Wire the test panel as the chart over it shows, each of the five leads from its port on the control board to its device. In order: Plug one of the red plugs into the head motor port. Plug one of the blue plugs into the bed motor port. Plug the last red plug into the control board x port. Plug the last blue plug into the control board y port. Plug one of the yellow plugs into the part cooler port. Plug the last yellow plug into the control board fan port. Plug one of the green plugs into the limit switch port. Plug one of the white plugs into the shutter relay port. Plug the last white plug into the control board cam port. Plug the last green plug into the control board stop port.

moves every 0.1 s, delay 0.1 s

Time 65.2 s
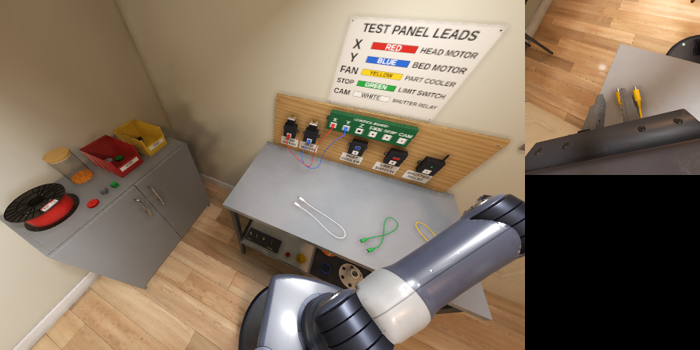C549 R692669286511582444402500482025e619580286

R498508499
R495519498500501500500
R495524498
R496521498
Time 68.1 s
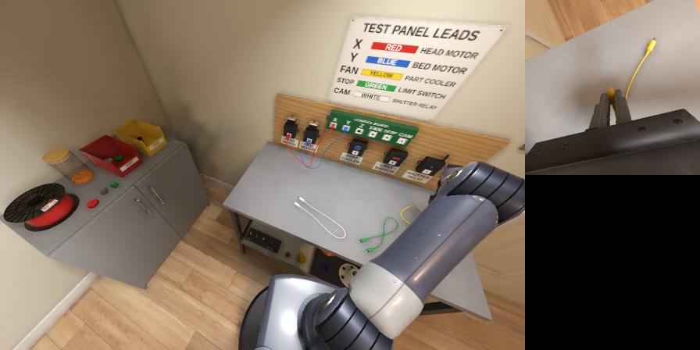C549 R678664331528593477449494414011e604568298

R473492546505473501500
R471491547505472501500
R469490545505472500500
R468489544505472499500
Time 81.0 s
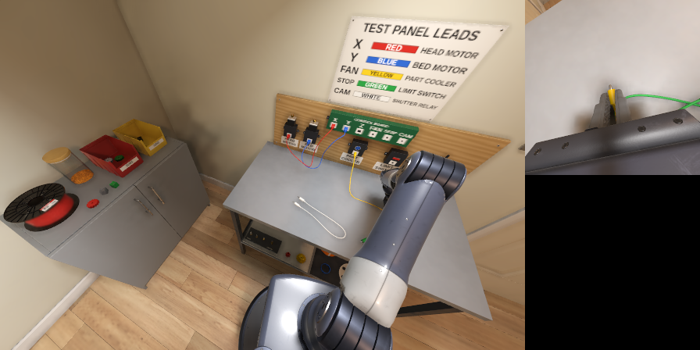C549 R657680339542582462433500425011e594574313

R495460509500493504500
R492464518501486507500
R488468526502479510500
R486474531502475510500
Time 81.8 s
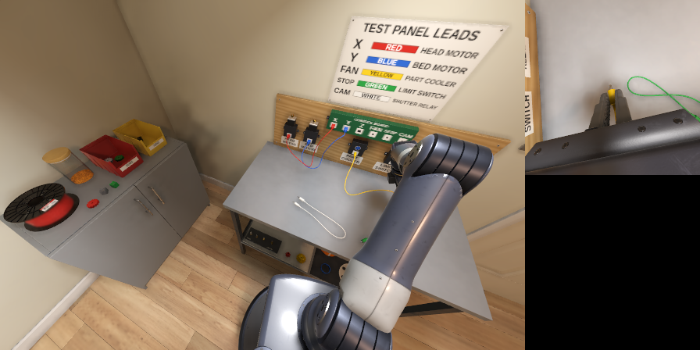C549 R649654358539591487479495402011e584558306

R483473532504472504500
R483472531504472502500
R483471530505472501500
R482469530506472499500
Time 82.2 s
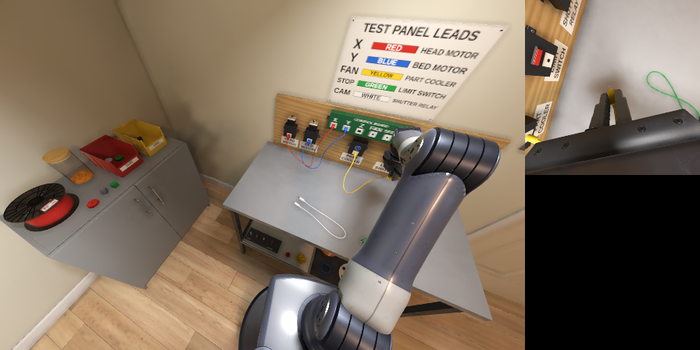C549 R642643372535593507521500402011e580553303

R482468529506473498500
R482466529506473496500
R482464530506472495500
R484465530506473493500
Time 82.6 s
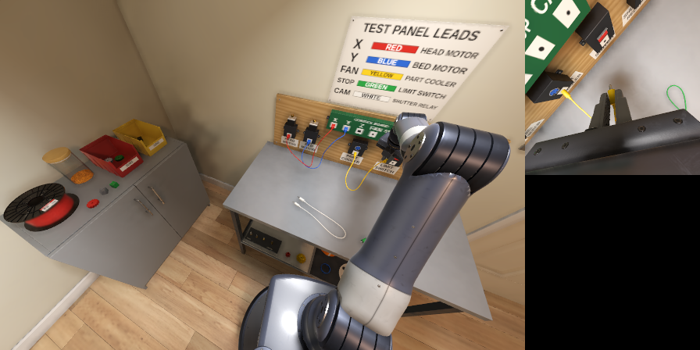C549 R635629386531591529559505420011e575548300

R486465531506475492500
R488467531506479493500
R492472530505482494500
R498482526504488496500
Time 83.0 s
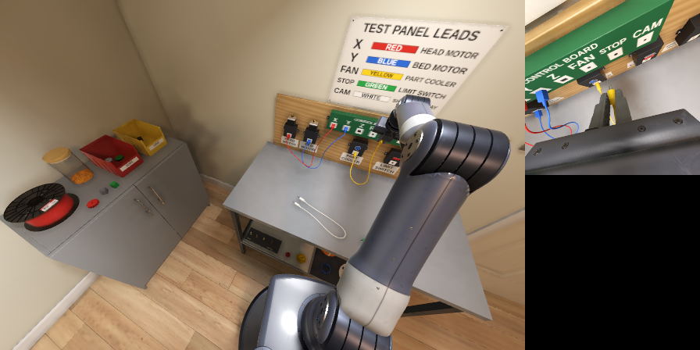C549 R629614400526584547585503447011e573547300

R502489522503493497500
R503496512
R501498503
hold
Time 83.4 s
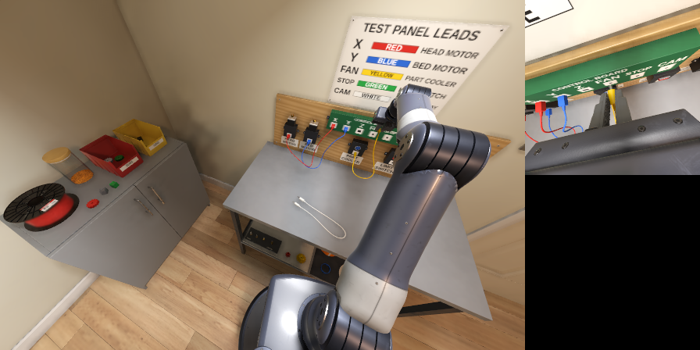C549 R629609409524581553591500458011e574551304

hold
hold
hold
hold
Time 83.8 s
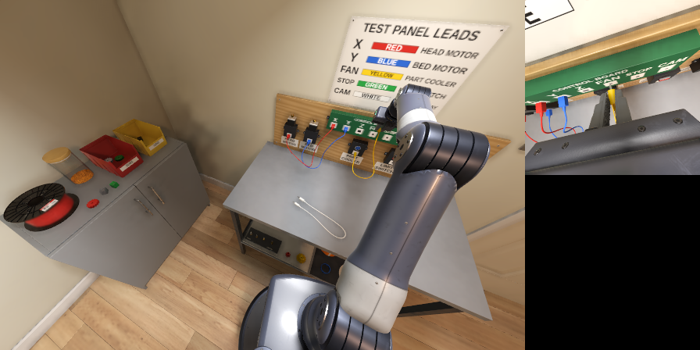C549 R629609409524581553591500458011e574551304

R500499498
hold
hold
hold
R500505499
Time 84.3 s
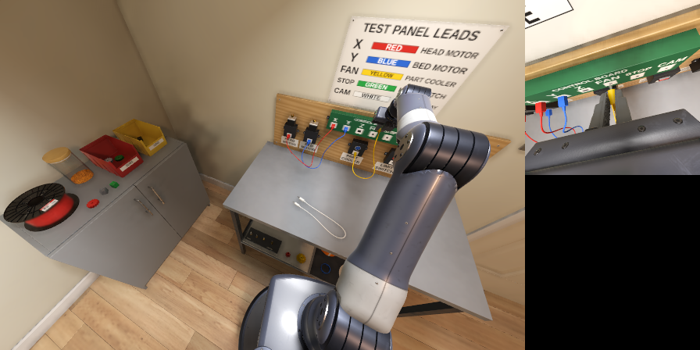C549 R629609409524581553591500458011e574551304

R499512500
R499517500
R498518500500499499500
R498518500
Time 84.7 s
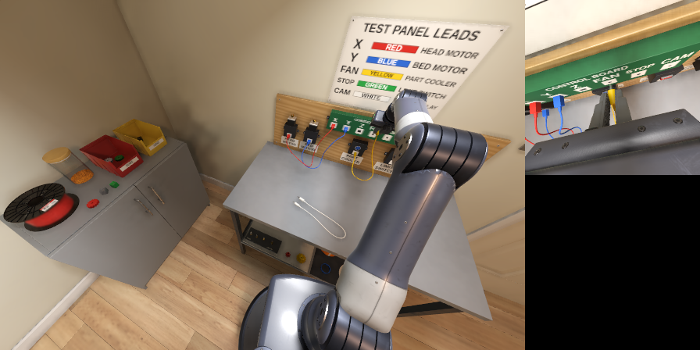C549 R629613410524581553591500458011e575552305

R498516500
R500511502
R501504504
R502500504
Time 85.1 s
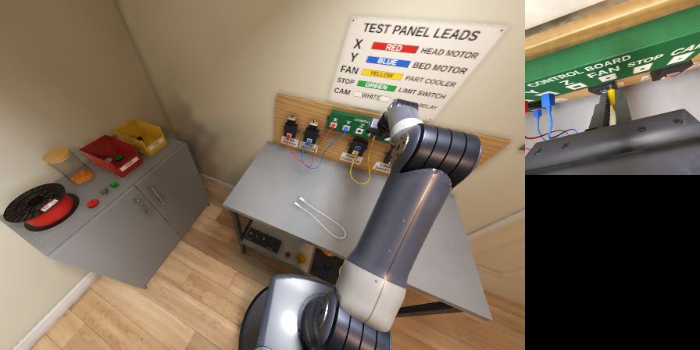C549 R628621410525581553591500458011e575553307

R502499503
R503499504
R503499505
R503499505
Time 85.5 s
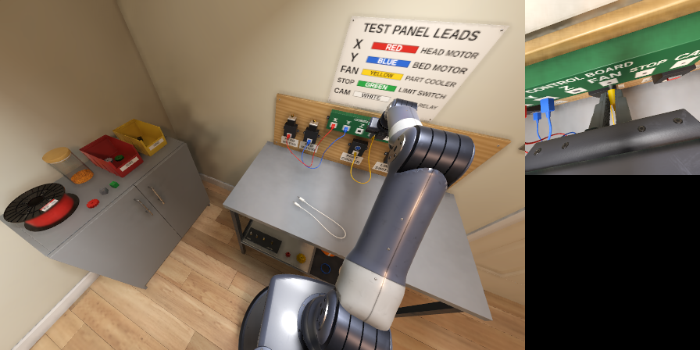C549 R629621413525581553591500458011e576555308

R503499505
R504499508
R505499510
R505499509
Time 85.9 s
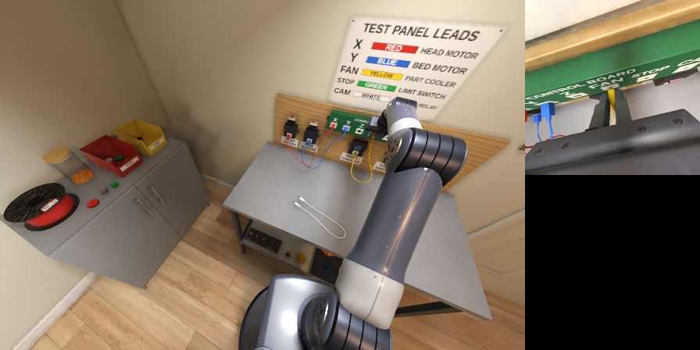C549 R630621415524582552591500459011e577558311

R503499505
R502499501
R500499498
hold
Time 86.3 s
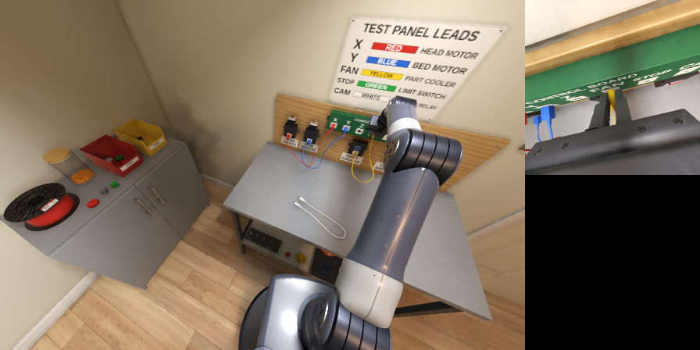C549 R631621416524582552591500458011e578559312

R500499498
hold
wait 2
R500499498500500500514
hold
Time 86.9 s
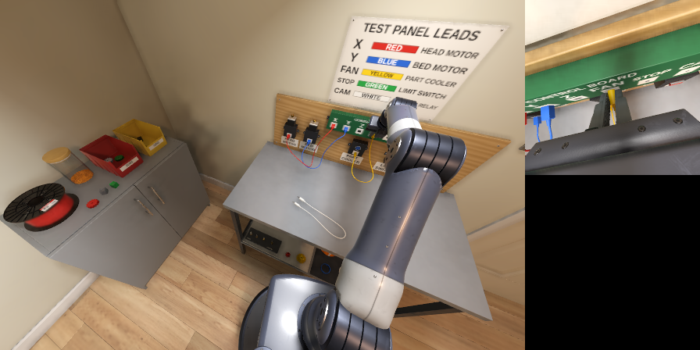C549 R630621415524581553591500459011e577558310

hold
hold
hold
R498492495
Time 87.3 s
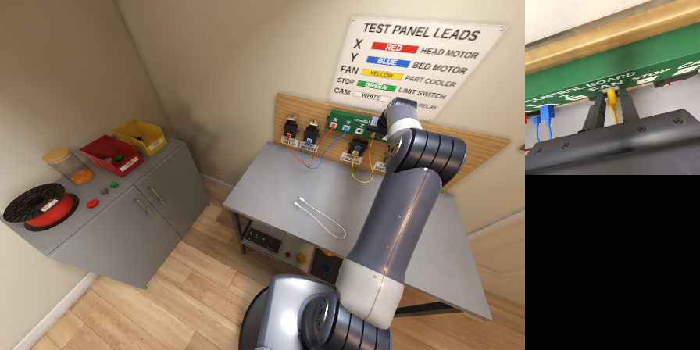C549 R631621415524581553591500459025e577558310

R495483488
R491479477499499499500
R489483466498498499507
R492497455494493498500
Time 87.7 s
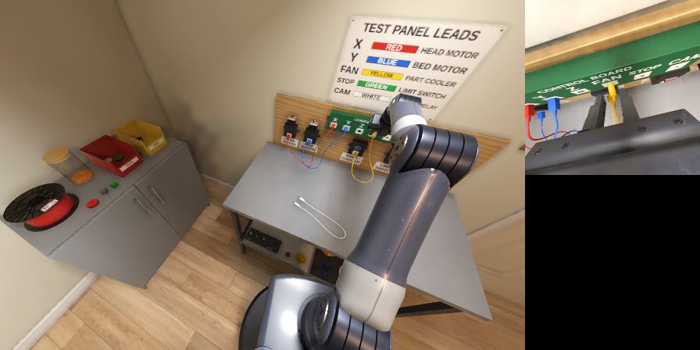C549 R628616410525581553591499459025e575552306

R499515446487486496500
R505527444483480495500
R507531448483477496500
R507532451484476498500
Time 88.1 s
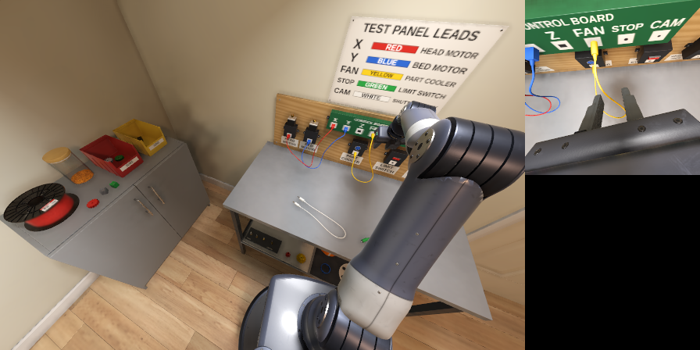C549 R627620389520588543597489478032e573543295

R506533453484475500500
R504531453485474501500
R502529454487473502500
R500527454489473504500
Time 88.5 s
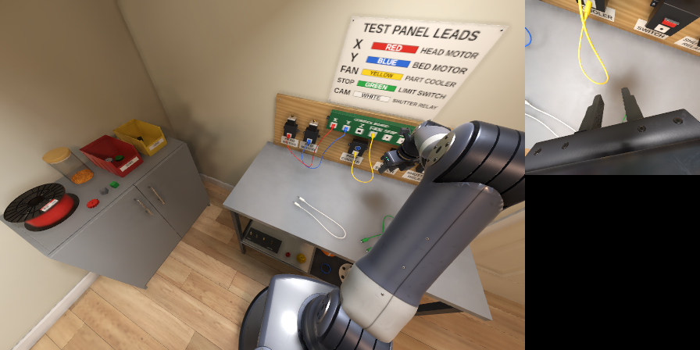C549 R629634368508596527597487518032e577543291

R498526455490472506500
R496522456492472507500
R493521455494472509500
R491518457496473510500
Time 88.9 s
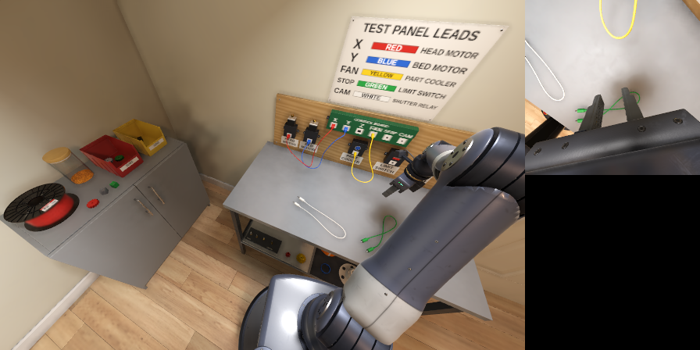C549 R628646349492599513582499558032e583544289

R489517458498473511500
R487514460501473512500
R486512460503473513500
R484512461505474514500
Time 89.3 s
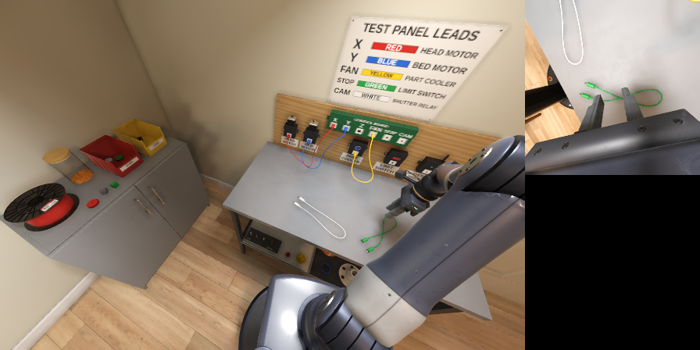C549 R623653331473596503551512585032e588546286

R483512464506476514500
R483515466508476514500
R482519468511477515500
R485522476509483512500
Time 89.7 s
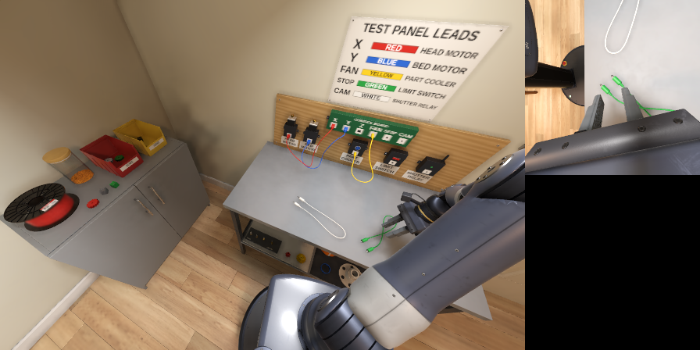C549 R616660315453588498513510599032e594548283

R490524484506489508500
R495517493503495503500
R498507498
R499500499500500500500
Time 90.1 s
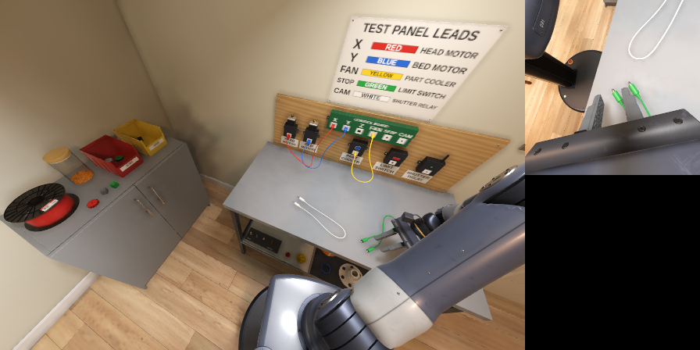C549 R611669308443582497494500600032e600554283

hold
hold
R498508501500498500500
R497520501500495500500
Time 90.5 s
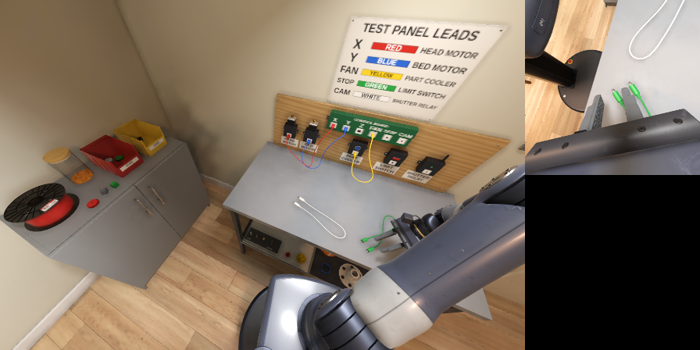C549 R611669308443582497494500600032e601554283

R496525501500494500500
R497523501500496500500
R498519501500498500500
R499516500
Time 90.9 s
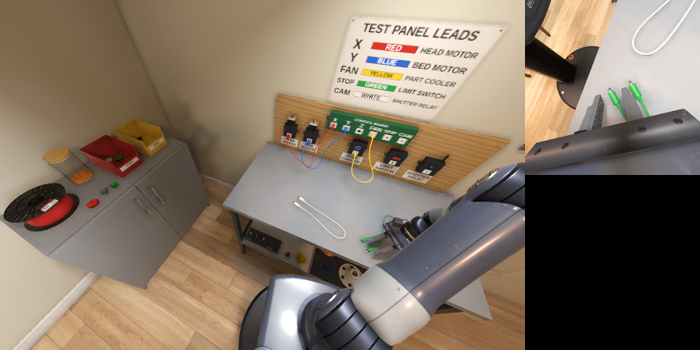C549 R610679308443582492487500599032e604560288

R500510499
R500505499
hold
hold
R499500500500500499467
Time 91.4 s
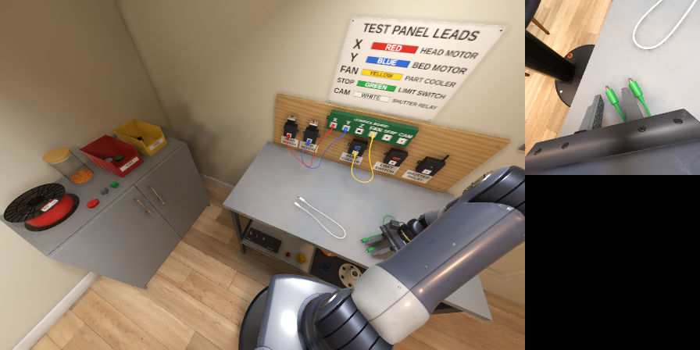C549 R610683309443582492487500599032e606563289

hold
R499500499
hold
hold
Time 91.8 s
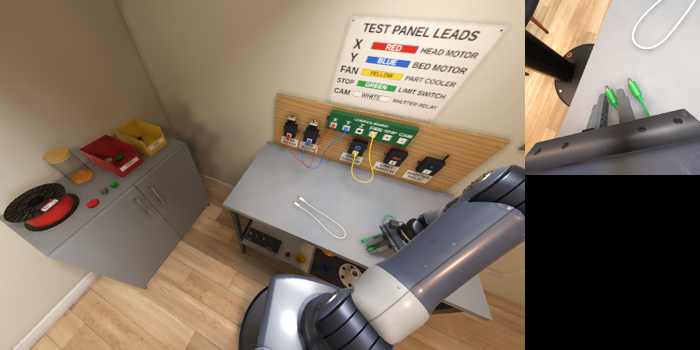C549 R610683309443582493487500599013e606563289

hold
hold
hold
R500486500
R501472501
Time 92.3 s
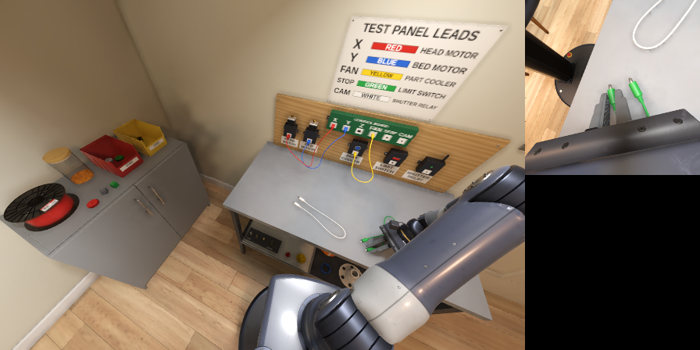C549 R610683308443582492487500599011e606563289

R506464507498505497500
R511466513496511494500
R517477521494518490500
R522490527494523488500
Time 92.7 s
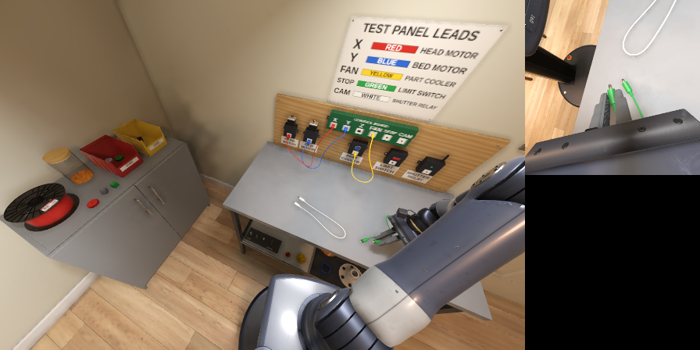C549 R614668313448585495498505600011e600554286

R524498531495525488500
R525500533496527488500
R524499534497528488500
R524497533498528489500
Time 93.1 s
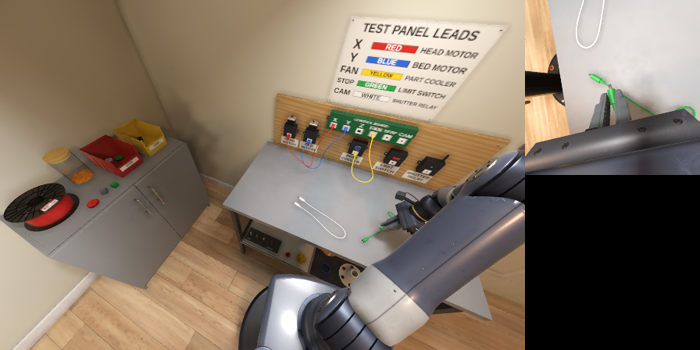C549 R624667326464593505537509592011e597553287

R523495534500528491500
R523493534502528492500
R523491535503529492500
R521490534504528494500
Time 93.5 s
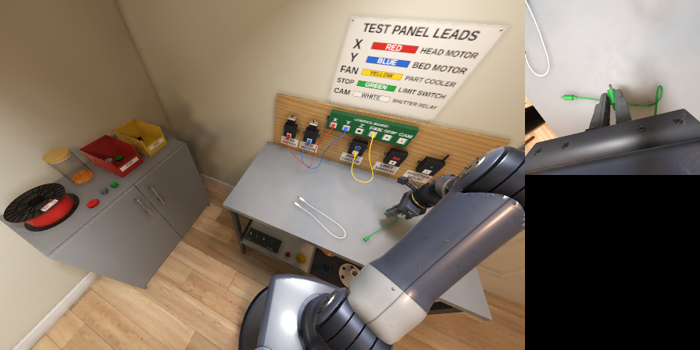C549 R635665341481597517573502568011e596554290

R520488535505528495500
R520486535507529496500
R519484536508529497500
R519482535509528498500
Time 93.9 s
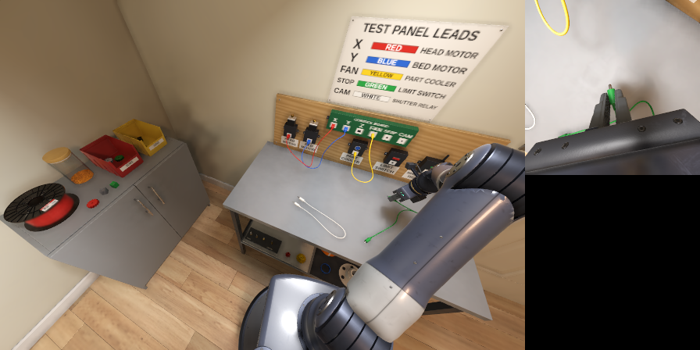C549 R644660356498596529595492531011e594554293

R518480536511527499500
R518479537512526501500
R518478539513525502500
R517478539513524502500
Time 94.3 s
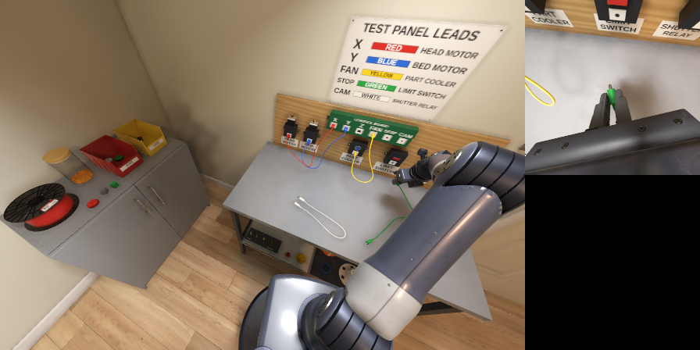C549 R653651373513590542599491490011e593555296

R515480537512520502500
R513483535511516503500
R511488530508511502500
R510492524504506501500
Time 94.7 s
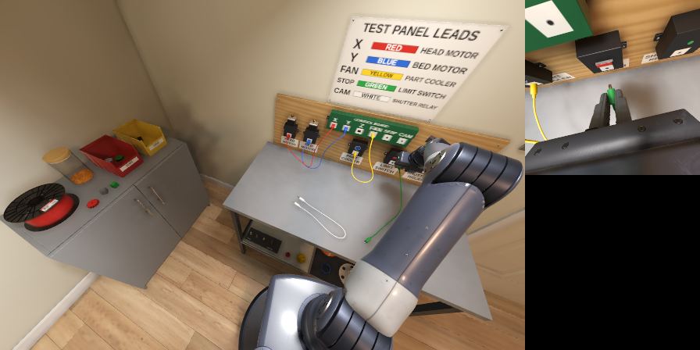C549 R659643389523582552592499462011e593560301

R505496512502502500500
R501498503501501500500
hold
hold
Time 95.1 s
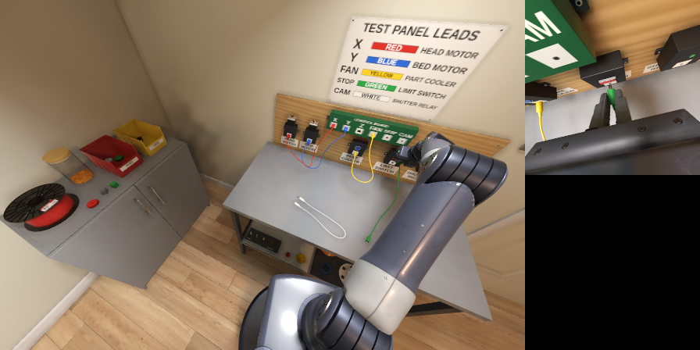C549 R662642394524581553591500458011e594564304

hold
hold
R498508500
R498517500
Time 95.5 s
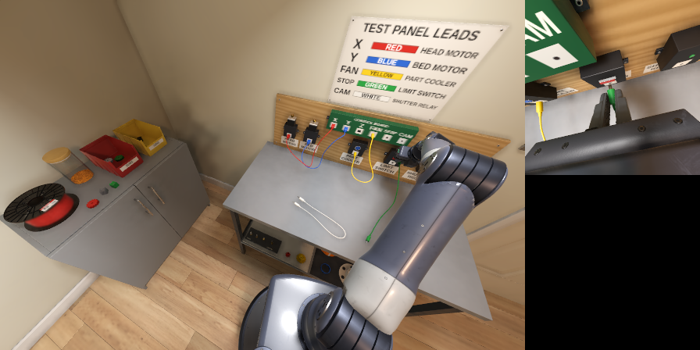C549 R661642394524581553591500458011e594564304

R498522500501501499500
R498521500
R498515502
R500506503
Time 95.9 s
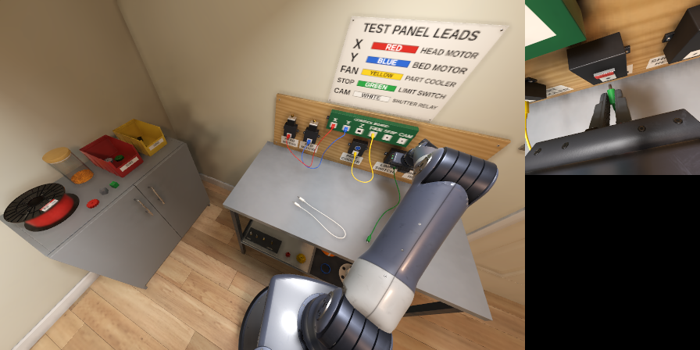C549 R661652394525581553591500457011e595567306

R502501504
R502499504
R502499505
R502498505
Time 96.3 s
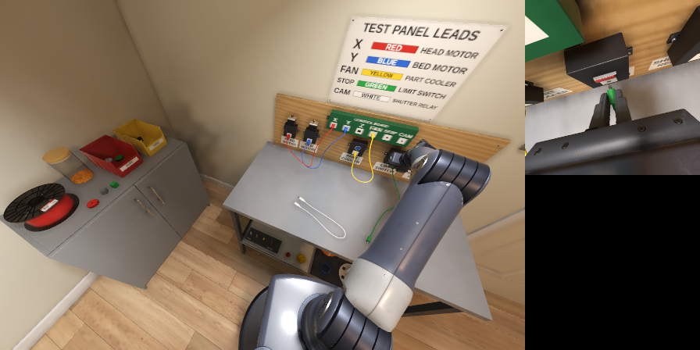C549 R661653396525581553591500457011e596569307

R503499504
R502499505
R504499508
R505499510
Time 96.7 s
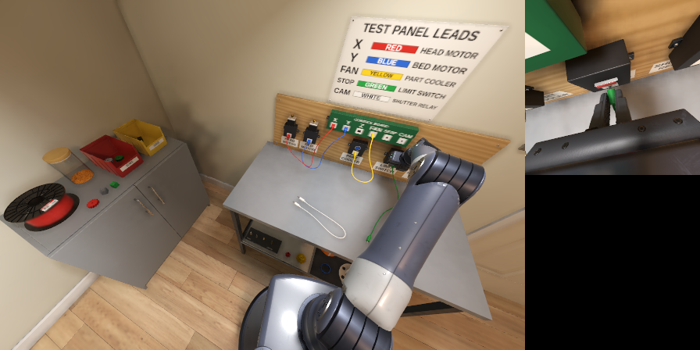C549 R663653398525581553591500457011e597571309

R504499509
R502499505501501499500
R501499501
R499499498
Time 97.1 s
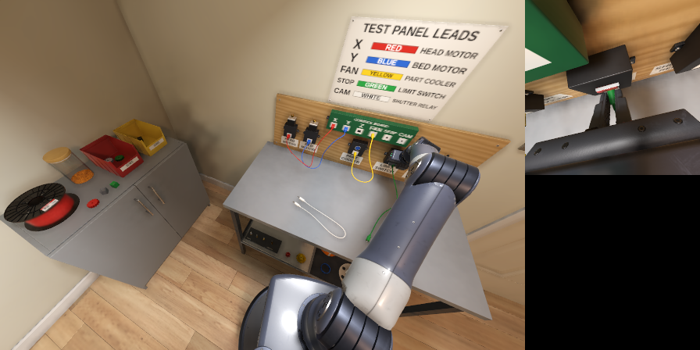C549 R663653400525582552590500457011e597574310

R499499497
hold
hold
R499499498500500500514
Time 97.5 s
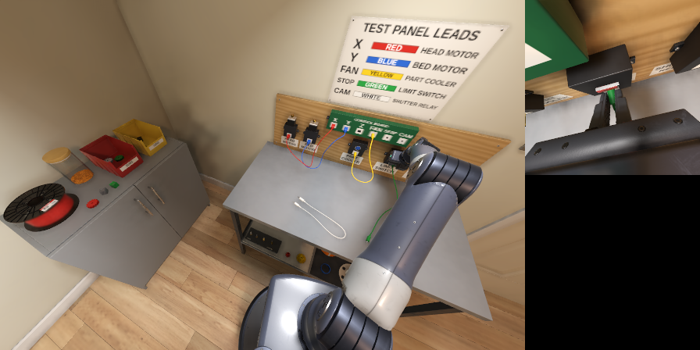C549 R663653399526581553590499457011e596572309

hold
hold
hold
R498494495
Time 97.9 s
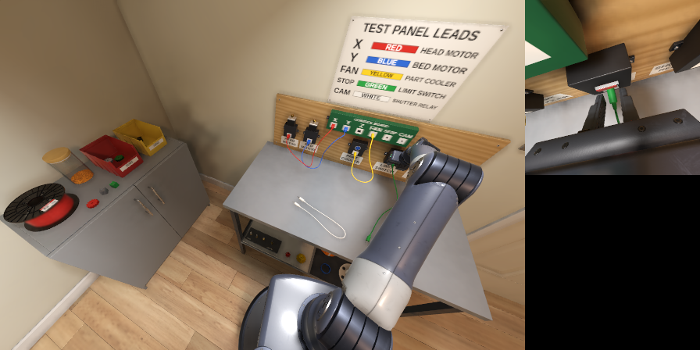C549 R663653399526581553590499457025e596572309

R495484489
R490478480500499500500
R483478470
R471482466499496500500
